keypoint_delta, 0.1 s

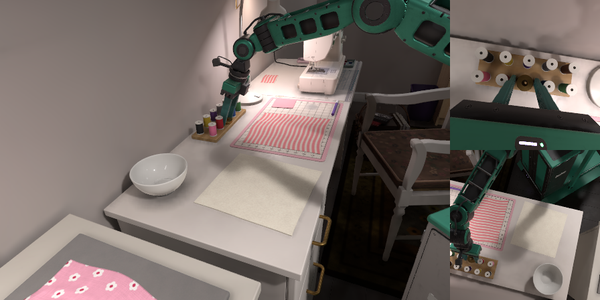R -34 452 995, -31 94 15, 43 0 90, 51. Camera 1241, -4 51 86, 100 8 0

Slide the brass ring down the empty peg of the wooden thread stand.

R500491500501500503498500495
